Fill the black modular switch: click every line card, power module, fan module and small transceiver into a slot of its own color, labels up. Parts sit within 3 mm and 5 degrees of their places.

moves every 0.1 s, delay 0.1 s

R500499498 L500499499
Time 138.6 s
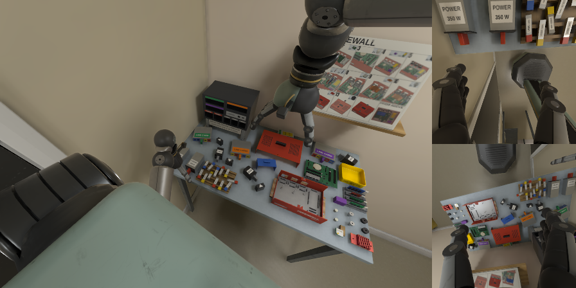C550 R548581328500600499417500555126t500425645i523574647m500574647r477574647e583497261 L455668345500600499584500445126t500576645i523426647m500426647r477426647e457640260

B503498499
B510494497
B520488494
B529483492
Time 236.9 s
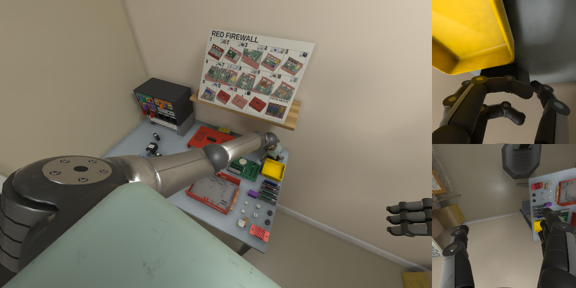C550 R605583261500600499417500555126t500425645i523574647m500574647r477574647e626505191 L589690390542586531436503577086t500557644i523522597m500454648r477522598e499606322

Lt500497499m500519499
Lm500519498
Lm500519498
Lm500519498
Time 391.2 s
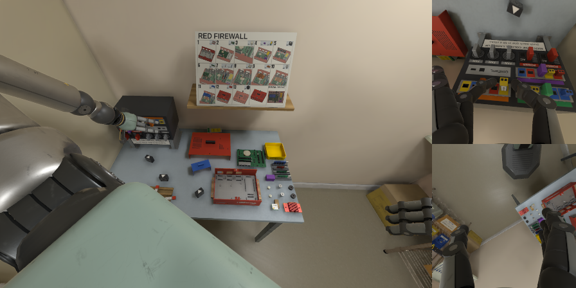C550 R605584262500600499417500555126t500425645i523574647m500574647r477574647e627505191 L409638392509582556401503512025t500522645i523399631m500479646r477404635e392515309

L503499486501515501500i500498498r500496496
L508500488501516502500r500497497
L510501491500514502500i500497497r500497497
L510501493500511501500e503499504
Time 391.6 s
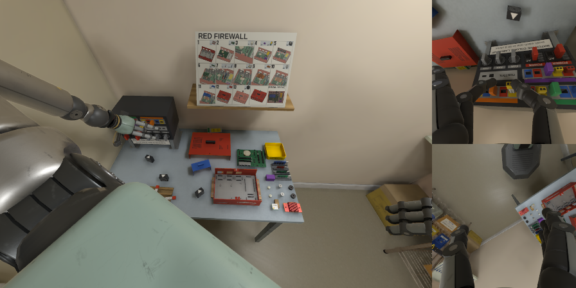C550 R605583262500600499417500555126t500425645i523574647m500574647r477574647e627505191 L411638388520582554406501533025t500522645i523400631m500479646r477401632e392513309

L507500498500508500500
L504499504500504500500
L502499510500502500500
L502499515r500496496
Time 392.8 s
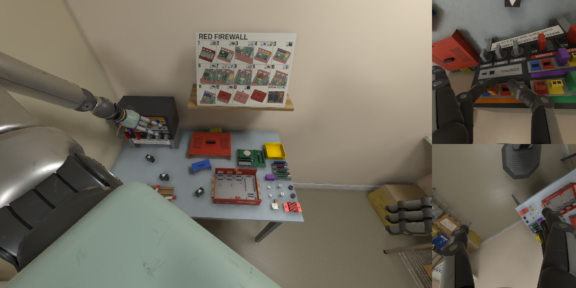C549 R606584263500600500417500555126t500425645i523574647m500574647r477574647e627505194 L413639399524583550409501542018t500514642i523400631m500479646r477400632e392519316

Lt500514504
L506498515t500516505
Lt500518505
L505498508t500519506
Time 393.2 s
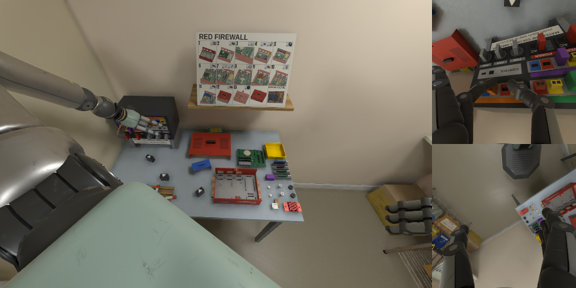C549 R606583262500600500417500555126t500425645i523574647m500574647r477574647e627505194 L413639399523583550409501542018t500515642i523400631m500479646r477400632e393519316

L504498497t500520506
L503501484503503500500t500520505
L502506471503507500500t500517504
L504514466503514499500t500505501
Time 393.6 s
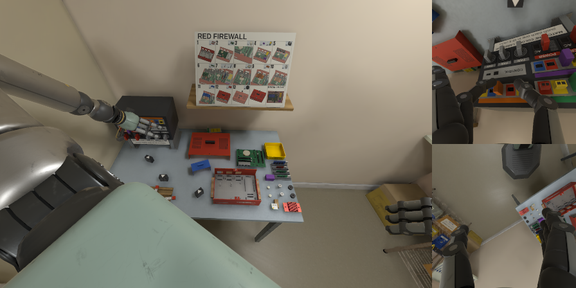C550 R606584262500600499417500555126t500425645i523574647m500574647r477574647e627505191 L414639392525582552410499544034t500531647i523400631m500479646r477400632e392517312

L506522473505523499500t500492498
L510530480507531499500t500488497
L512536485508535498500
L514538488508536496500
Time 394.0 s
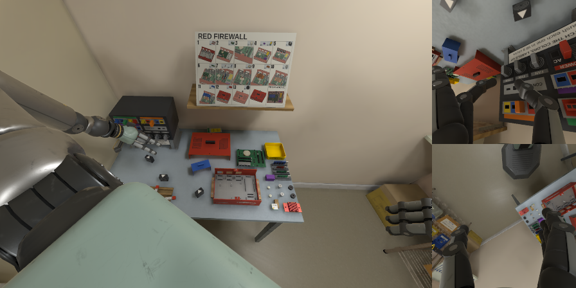C550 R605583262500600500417500555126t500425645i523574647m500574647r477574647e627505192 L419652382548576543438495578029t500525646i523400631m500479646r477400632e389529315

L514538487507535494500
L514538484506536493500t500498500
L514537481505535492500
L512532479503531493500
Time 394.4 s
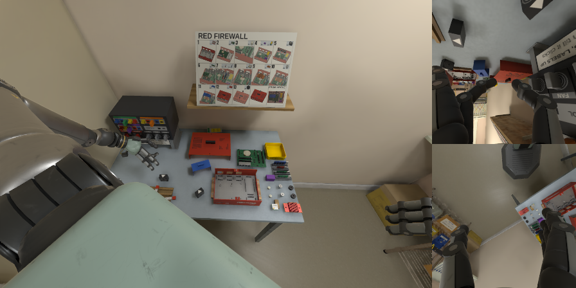C550 R606584262500600499417500555126t500425645i523574647m500574647r477574647e627505191 L425667376569569522479491597026t500523645i523400631m500479646r477400631e386547317

L510524477502526495500
L507514480502520498500
L505507484501514500500
L503503483501512503500
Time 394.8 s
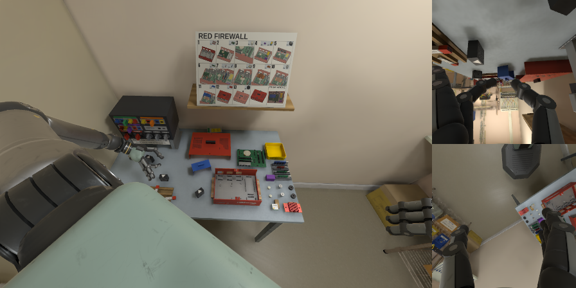C550 R606584262500600499417500555126t500425645i523574647m500574647r477574647e627505191 L429677367577563498513488598025t500522645i523400631m500479646r477400631e387564317

L501501477502514507500
L501500471504520510500
L501498466506526513500
L501497465507531514500
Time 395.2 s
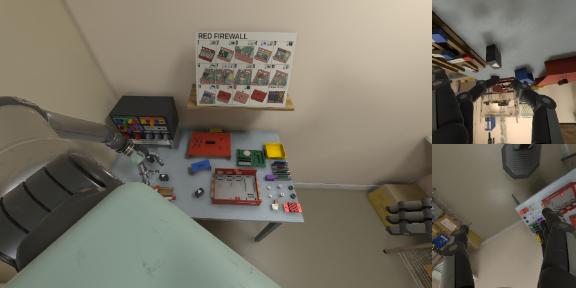C550 R606584262500600499417500555126t500425645i523574647m500574647r477574647e627505191 L429678357567572482538487591025t500522645i523400631m500479646r477400631e387562318

L500498466508534513500
L500499469508535512500
L500500472507535510500
L500501475506536509500
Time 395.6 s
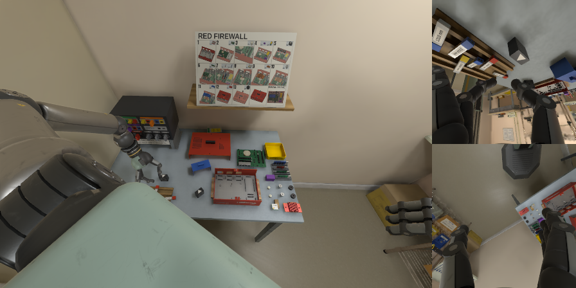C550 R605584262500600499417500555126t500425645i523574647m500574647r477574647e627505191 L428678343539585465579488560025t500522645i523400631m500479646r477400631e387558319

L500501477505536508500
L500502479503533507500
L500502484502529506500
L500505493501521505500
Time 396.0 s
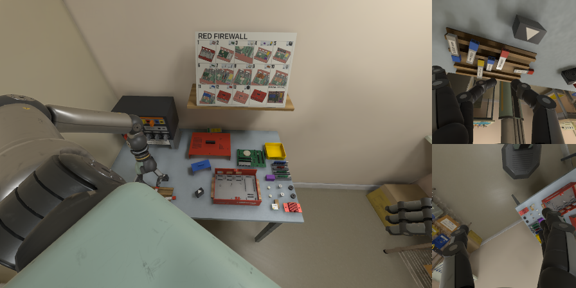C550 R605584262500600499417500555126t500425645i523574647m500574647r477574647e627505191 L428679334509591459599496513025t500522645i523400631m500479646r477400631e389562320

L501510504501514503500
L500514512501507502500
L500514516
L500511514
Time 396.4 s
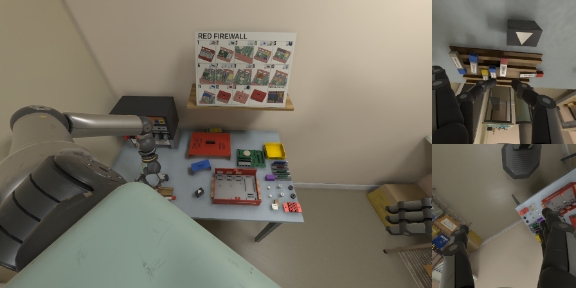C550 R605584262500600499417500555126t500425645i523574647m500574647r477574647e627505191 L427684337498591459600500495025t500522645i523400631m500479646r477400631e392571322

L501505507
hold
L500499498
hold
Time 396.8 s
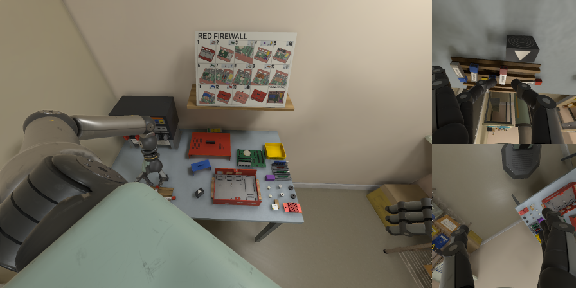C550 R605584262500600499417500555126t500425645i523574647m500574647r477574647e627505191 L427686340498591459600500495025t500522645i523400631m500479646r477400631e395575323

hold
hold
L499506500500501500500
L499512501
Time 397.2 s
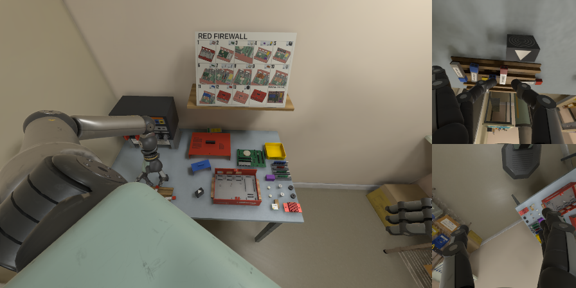C550 R605584262500600499417500555126t500425645i523574647m500574647r477574647e627505191 L427686340498591459600500495025t500522645i523400631m500479646r477400631e395575324

L499513500
L499511499
L500507498
hold
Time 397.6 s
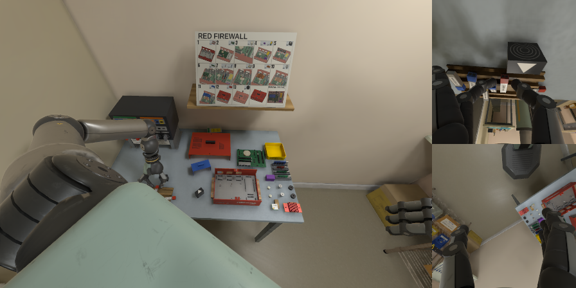C550 R605584262500600499417500555126t500425645i523574647m500574647r477574647e627505191 L427692340498591459600500494025t500522645i523400631m500479646r477400631e396579324

hold
L500500500t500498500i500498498m500501500r500497498
Lt500495500m500504500
Lt500495500
L500500499t500495500m500504500
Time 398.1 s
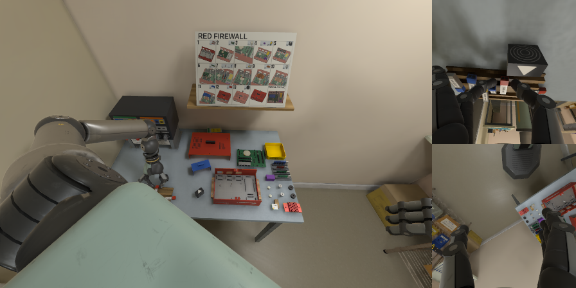C550 R605584262500600499417500555126t500425645i523574647m500574647r477574647e627505191 L427692341498591459600500494021t500520645i523400632m500481646r477398630e397580324

Lt500495500m500504500
Lt500495500m500504500
Lt500495500m500504500
Lt500499500m500501500
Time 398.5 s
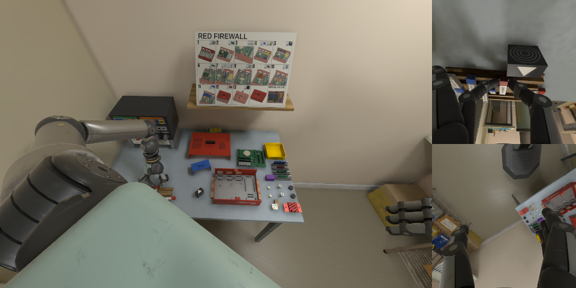C550 R605584262500600499417500555126t500425645i523574647m500574647r477574647e627505191 L427693341498591459600500494014t500516645i523400632m500484646r477398629e397580324

Lt500496498i500498499m500506497r500502502
Lt500495497i500502502m500509496r500506505
Li500505504
Lt500494498i500506505m500509497r500506505
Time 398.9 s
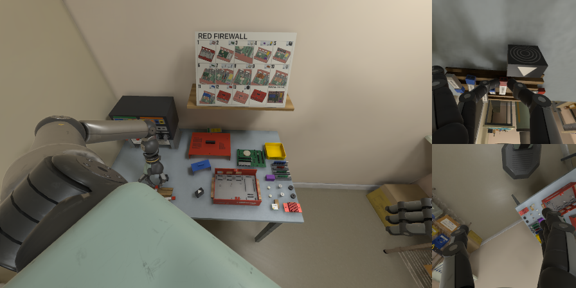C550 R605584262500600499417500555126t500425645i523574647m500574647r477574647e627505191 L427693341498591459600500494011t500514645i523401632m500486646r477401632e397580324

Li500506505r500506505
L501497498i500506504r500506505
L501487497r500507505
L500477494i500503502r500504503
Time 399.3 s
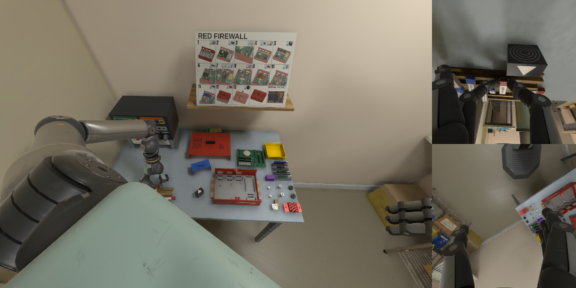C550 R605584262500600499417500555126t500425645i523574647m500574647r477574647e627505191 L427692341498591459600500494011t500514645i523408638m500486646r477407637e397580324

L499473486500499500500i500505503
L498474478500498500500
L496477482501492501500
L493481492502485502500i500503502
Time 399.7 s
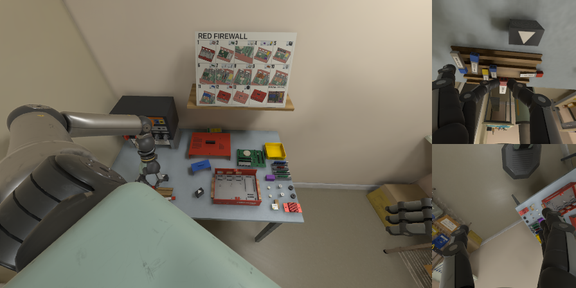C550 R605584262500600499417500555126t500425645i523574647m500574647r477574647e627505191 L426681335498591460600500497011t500514645i523413641m500486646r477410639e392570322

L490486504503478503500
L488488513504471503500
L486488517505467504500
L485487518506465504500
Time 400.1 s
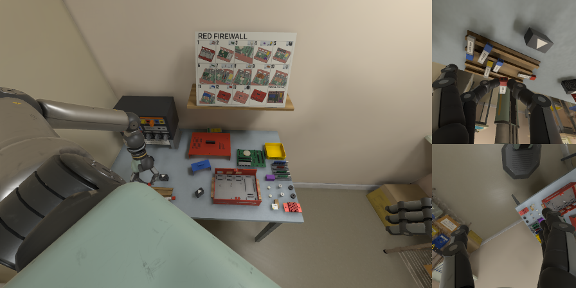C550 R605584262500600499417500555126t500425645i523574647m500574647r477574647e627505191 L422675338508593465594504533011t500514645i523415642m500486646r477410639e388557319

L485487518506464505500
L486487516505465505500
L486487516505465504500
L486487517506464504500
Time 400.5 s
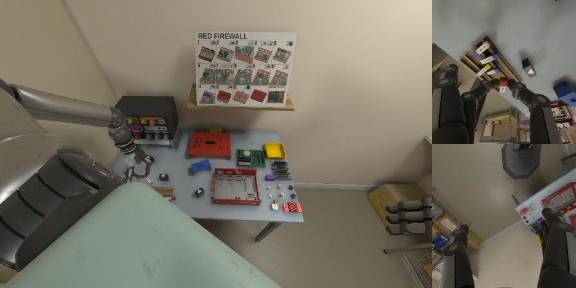C550 R605584262500600499417500555126t500425645i523574647m500574647r477574647e627505191 L416671346515597479565506576011t500514645i523416643m500486646r477410639e386544316

L486487518506464504500
L486488517505465503500e495487488
L486488517505464501500
L487488517505464499500
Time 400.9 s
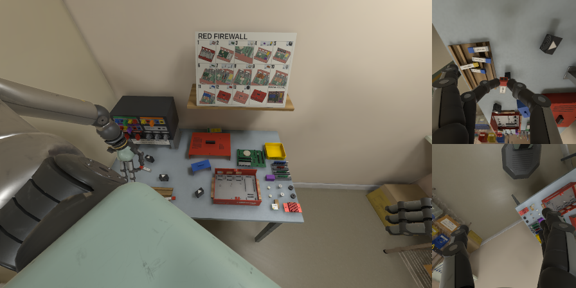C550 R605584262500600499417500555126t500425645i523574647m500574647r477574647e627505191 L410666355517598496517501599011t500514645i523416643m500486646r477410639e384536311

L486487517504464498500
L486487517504465497500
L486488517505465497500
L487488516505465496500
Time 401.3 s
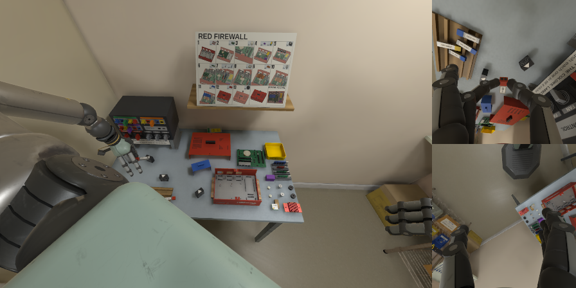C550 R605584262500600499417500555126t500425645i523574647m500574647r477574647e627505191 L404661364519598512463496593011t500514645i523416643m500486646r477410639e383531306

L487488517505465494500
L487488517505464494500
L486488517505465495500
L487488516505465495500
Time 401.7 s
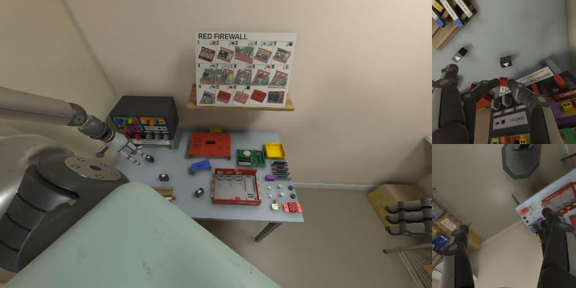C550 R606584262500600499417500555126t500425645i523574647m500574647r477574647e627505191 L398656372515595528421495561011t500514645i523416643m500486646r477410639e381530301

L488488516505467495500e495504491
L489489516504469495500
L491491517503474496500
L494493518503481497500
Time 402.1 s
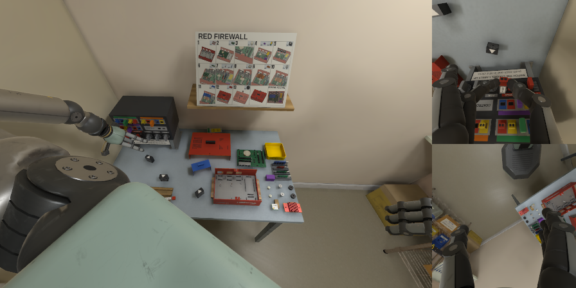C550 R606584262500600499417500555126t500425645i523574647m500574647r477574647e627505192 L392651380506592539402499517011t500514645i523416643m500486646r477410639e379531298

L498495520502490498500
L500498519
L501499512500499501500
L501499504
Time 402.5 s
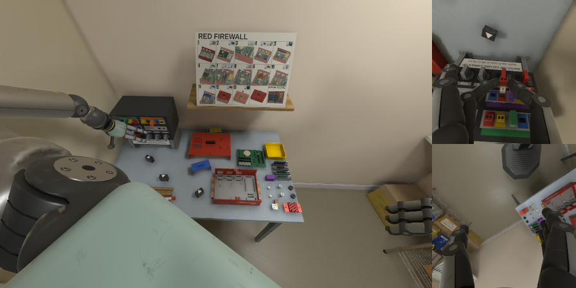C550 R606584262500600499417500555126t500425645i523574647m500574647r477574647e627505191 L391650389503591542400501504011t500514645i523416643m500486646r477410639e379534300

hold
hold
hold
hold
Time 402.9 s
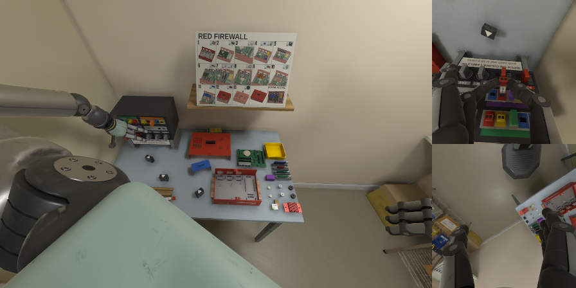C550 R606584262500600499417500555126t500425645i523574647m500574647r477574647e627505191 L391650389502591542400500504011t500514645i523416643m500486646r477410639e379535301

L500499499501501500500
L500499500502501500500
L500498500502501500500
L500498500502501500500
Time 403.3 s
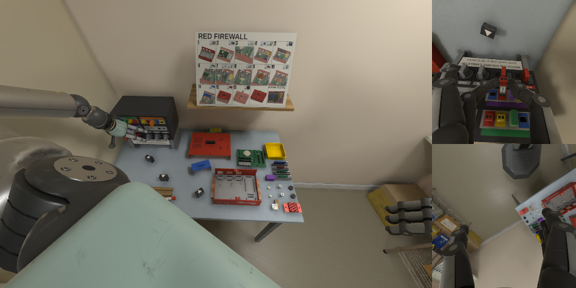C550 R606584262500600499417500555126t500425645i523574647m500574647r477574647e627505191 L391650390502590543400500505011t500514645i523416643m500486646r477410639e379535301

L500498499
L500498499501500500500
hold
hold
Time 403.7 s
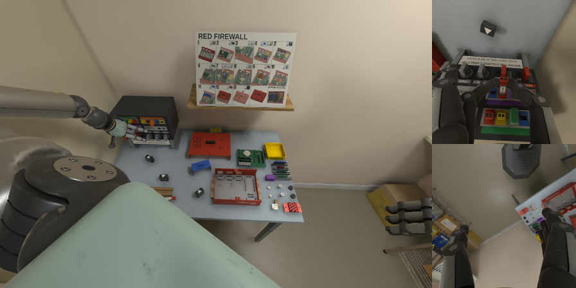C550 R606584262500600499417500555126t500425645i523574647m500574647r477574647e627505191 L391650390503589545400500505011t500514645i523416643m500486646r477410639e379535301

hold
L500499500
L500499502
L501498503
L501498503
L501499502
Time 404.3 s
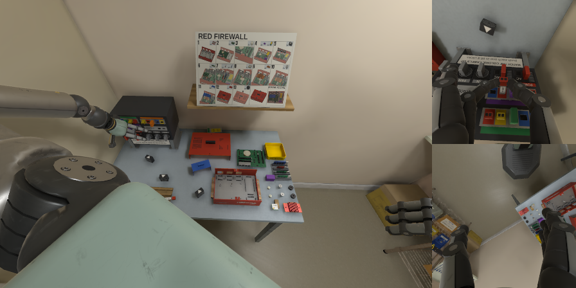C550 R606584262500600499417500555126t500425645i523574647m500574647r477574647e627505191 L391650391503589545400500505011t500514645i523416643m500486646r477410639e379535302

L501499502
hold
hold
hold
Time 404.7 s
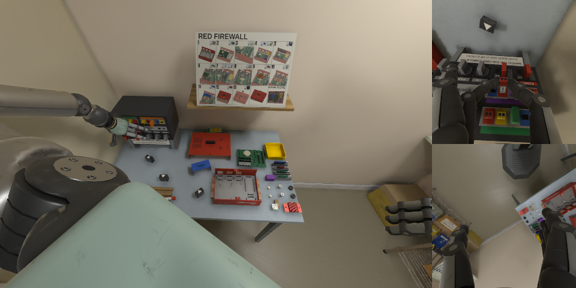C550 R606584262500600499417500555126t500425645i523574647m500574647r477574647e627505191 L391650393503589545400500505011t500514645i523416643m500486646r477410639e380536302

L500499501
L500499504501500500500
L501499505
L501498504
